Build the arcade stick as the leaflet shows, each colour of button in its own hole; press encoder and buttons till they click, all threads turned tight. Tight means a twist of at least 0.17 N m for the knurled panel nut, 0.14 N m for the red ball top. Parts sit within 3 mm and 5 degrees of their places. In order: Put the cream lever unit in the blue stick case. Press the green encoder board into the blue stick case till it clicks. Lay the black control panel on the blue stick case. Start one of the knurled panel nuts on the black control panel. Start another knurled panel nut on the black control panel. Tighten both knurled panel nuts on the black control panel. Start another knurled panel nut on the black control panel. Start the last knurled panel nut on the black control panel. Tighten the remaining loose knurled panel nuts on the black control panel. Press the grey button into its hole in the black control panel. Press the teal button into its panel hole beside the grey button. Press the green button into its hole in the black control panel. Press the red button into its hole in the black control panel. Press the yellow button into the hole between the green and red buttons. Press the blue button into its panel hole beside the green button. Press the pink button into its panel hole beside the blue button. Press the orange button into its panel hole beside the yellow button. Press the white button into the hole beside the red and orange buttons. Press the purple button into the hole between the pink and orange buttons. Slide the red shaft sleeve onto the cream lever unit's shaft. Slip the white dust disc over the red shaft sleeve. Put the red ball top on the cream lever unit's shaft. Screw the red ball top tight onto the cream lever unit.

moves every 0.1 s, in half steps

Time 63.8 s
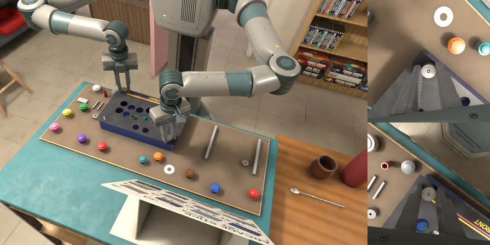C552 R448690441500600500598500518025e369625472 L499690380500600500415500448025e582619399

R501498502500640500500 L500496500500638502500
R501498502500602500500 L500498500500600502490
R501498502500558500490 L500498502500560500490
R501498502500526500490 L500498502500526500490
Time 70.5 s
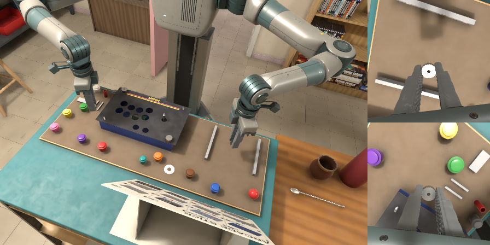C552 R422689413500600500484500599022e365619476 L559688378500600499513499401023e632616422

R510446492500454500500 L418470575502384500500e460492468
R515454487500432500500 L418472575502384500500
R520462484500414500500e518474476 L419474573500386500500
R525468481500402500500 L419474573500386500500
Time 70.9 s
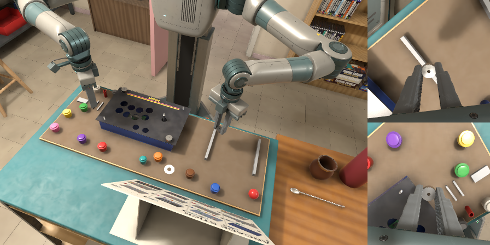C552 R424680410500600500448500585022e366614474 L545683391501600500575499433023e626615417

R525474481500396500500 L419474573500386500500
R527478480500392500500 L418474575502384500500
R527480480500390500500 L418474575502384500500
R525482479500390500500 L418474575500384500500
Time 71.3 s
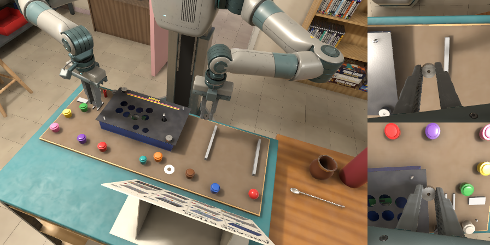C552 R428677407500600500413500548022e370612469 L533679401500600500598500482023e617615411

R525484479500390500500 L419474573500384500500e421496459
R525486479498390500500 L419474573500384500500e415494459
R527486480498390500500 L419474573500384500500e411492460
R525486481498398501500 L422476570500392500500e412492463
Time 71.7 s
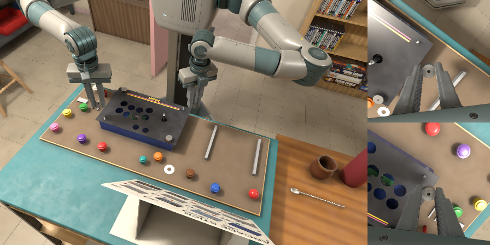C552 R433675403501600500402501483022e373610465 L519675414500600500586500551023e605614405

R520488484498416501500 L437480559500410500500e427492470
R515490489500438502500 L454486545502434500500e443492480
R510492494500464500500 L473490527502460500500e470496489
hold
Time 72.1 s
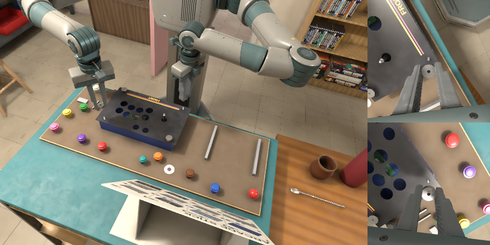C552 R435674401500600500413500451022e376609463 L512673420500600501563499578023e594612401

hold
L499498504
hold
hold
R500510502 L501508502
